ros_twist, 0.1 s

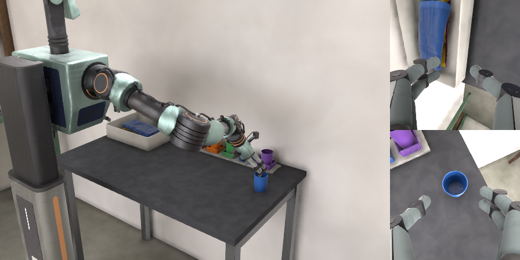R 487 -536 116, 49 -19 -85, -37 -93 -1, 76, tips 0 -47 146, 12 46 147, -12 46 147. L 468 249 168, 50 -5 -86, -87 0 -50, 46, tips 0 32 145, 12 -31 146, -12 -31 147. Base. Camera -750 -1200 844, 73 56 -38, 61 -79 -1

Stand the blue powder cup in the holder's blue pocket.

right_twist: {linear: {x: 0.000, y: 0.000, z: 0.000}, angular: {x: 0.00, y: 0.00, z: 0.00}}
right_gripper: {position: 0.076}
right_thumb: {thumb_x: 0.000, thumb_y: 0.000, thumb_z: 0.000}
right_index: {index_x: 0.000, index_y: 0.000, index_z: 0.000}
right_middle: {middle_x: 0.000, middle_y: 0.000, middle_z: 0.000}
left_twist: {linear: {x: 0.000, y: 0.000, z: 0.000}, angular: {x: 0.00, y: 0.00, z: 0.00}}
left_gripper: {position: 0.046}
left_thumb: {thumb_x: 0.000, thumb_y: 0.000, thumb_z: 0.000}
left_index: {index_x: 0.000, index_y: 0.000, index_z: 0.000}
left_middle: {middle_x: 0.000, middle_y: 0.000, middle_z: 0.000}
cmd_vel: {linear: {x: 0.000, y: 0.000}, angular: {z: 0.00}}
